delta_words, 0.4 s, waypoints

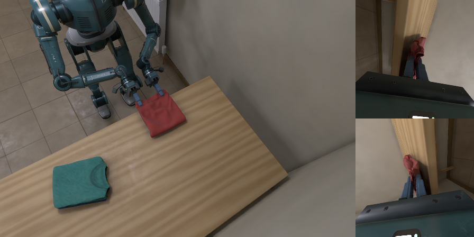R -110 1168 644, 53 29 -80, -15 96 24, 9. L 3 1171 714, 53 28 -80, 15 -96 -24, 8. Base. Camera 2010, 7 90 43, 100 -8 0

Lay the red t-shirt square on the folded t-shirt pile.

R right 6 up 65 near 9 tipaway 23 tipleft 15 L right 6 up 67 near 10 tipaway 23 tipleft 15 open 1
